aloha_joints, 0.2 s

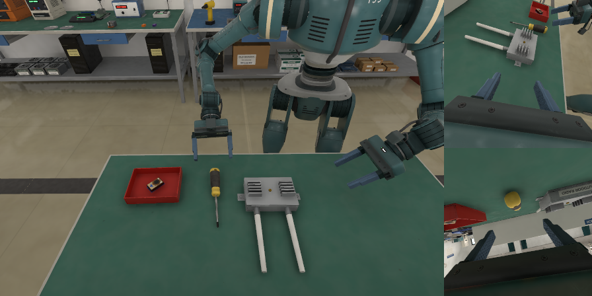R joints -25 53 -2 115 -143 16 10, 445 -319 84, 85 29 -43, -32 95 2, 101. L joints 14 29 -25 110 -114 67 -39, 440 71 104, 26 -74 -62, -94 -33 0, 70. Torso joints 442. Base. Camera 922 -157 591, -70 -19 -69, -25 97 -1
[0.251, 0.508, -0.440, 1.916, -1.994, 1.164, -0.685, 0.64, -0.431, 0.917, -0.040, 2.013, -2.490, 0.281, 0.175, 0.92, 0.442, 0.000, 0.000, 0.000]

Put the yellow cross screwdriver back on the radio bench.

[0.251, 0.508, -0.440, 1.916, -1.995, 1.164, -0.685, 0.64, -0.499, 0.925, 0.035, 2.063, -2.455, 0.295, 0.155, 1.00, 0.442, 0.000, 0.000, 0.000]
